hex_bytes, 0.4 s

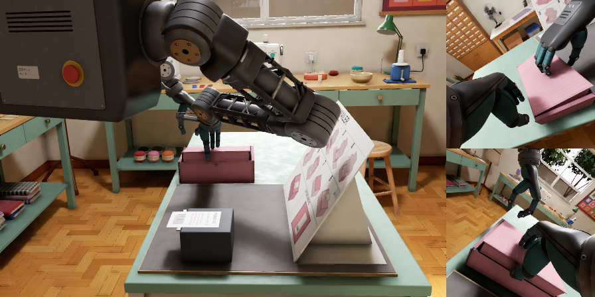R -61 437 1348, 0 99 15, 4 -15 99, 55, tips 15 14 125, 20 83 125, 4 84 126, -12 85 122. L -126 411 1487, -10 99 -6, -99 -11 -6, 30, tips 15 -24 125, 21 -69 125, 4 -69 126, -12 -70 122. Base. Camera 1362, -1 31 95, 100 3 0

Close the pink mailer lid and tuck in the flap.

7F57D58809B37FD7FE68D8027CB7F180480E801800800800800800800AA6ACE818B547AB8CEB06800800800800800800800800800800800800800800800
